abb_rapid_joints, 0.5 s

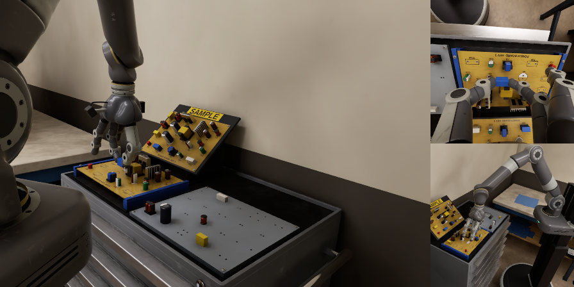R joints -1 35 16 100 -23 51 -54, 612 143 87, 3 6 -100, 48 87 6, 22, tips 0 -24 175, 30 96 176, 0 21 178, -30 94 176. Torso joints 899. Base. Camera -177 -329 378, 93 25 -26, 27 -96 5
MoveAbsJ [-0.8,35.2,16.0,100.3,-22.7,50.7,-53.8], vmax, fine, tool0;
g_MoveTo 22.2;
Set_thumb [0.0,-24.1,175.4];
Set_index [30.3,96.0,176.2];
Set_middle [0.0,21.4,177.6];
Set_ring [-30.3,94.1,175.9];
Set_torso [898.7];
Set_base [0.0,0.0,0.0];

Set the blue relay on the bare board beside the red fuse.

MoveAbsJ [-10.1,42.2,15.1,91.4,-24.8,52.7,-46.2], vmax, fine, tool0;
g_MoveTo 7.4;
Set_thumb [0.0,-11.6,171.5];
Set_index [30.3,95.7,176.3];
Set_middle [0.0,3.6,170.6];
Set_ring [-30.3,94.2,175.8];
